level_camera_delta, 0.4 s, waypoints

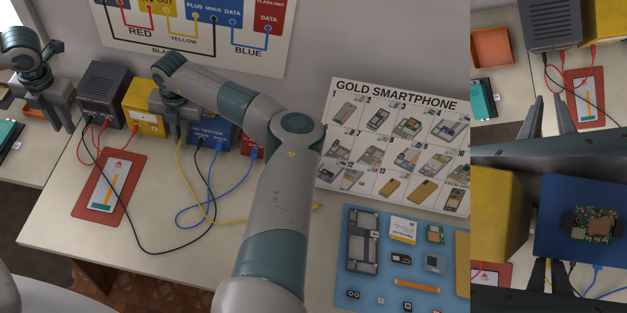R -124 934 643, 0 100 0, 98 0 -22, 11. L -407 851 616, 0 100 0, 97 0 -22, 23. Base. Camera 985, 2 85 53, 100 -2 0

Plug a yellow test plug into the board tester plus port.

R500499498500500500512 L500499499500500500500 B500500500
